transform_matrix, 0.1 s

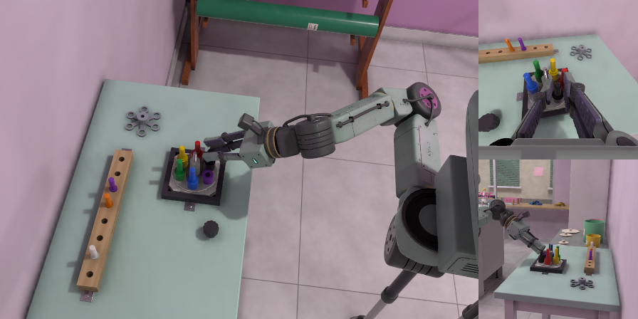R 669 -142 91, 82 -9 -56, -11 -99 0, 19. Base. Camera 558 535 1054, 4 -57 -82, -98 -17 7
matrix: 0.559 -0.108 0.822 0.669 -0.057 -0.994 -0.092 -0.142 0.827 0.005 -0.562 0.091; gripper: 0.019
base: 0.000 0.000 0.000

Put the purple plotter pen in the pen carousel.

matrix: 0.560 -0.108 0.822 0.672 -0.056 -0.994 -0.092 -0.140 0.827 0.005 -0.563 0.128
